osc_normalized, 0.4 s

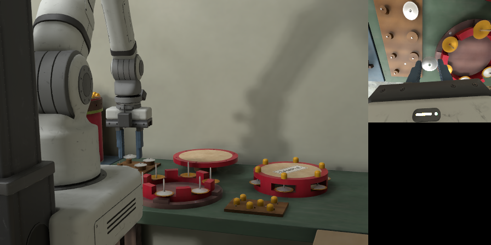R 525 43 98, 1 1 -100, 4 -100 -1, 37. Base. Camera -736 -436 397, 95 25 -16, 25 -97 -2

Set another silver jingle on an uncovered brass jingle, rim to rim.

[-0.299, -0.273, -0.033, 0.000, 0.000, 0.000, 0.40, 0.000, 0.000, 0.000]
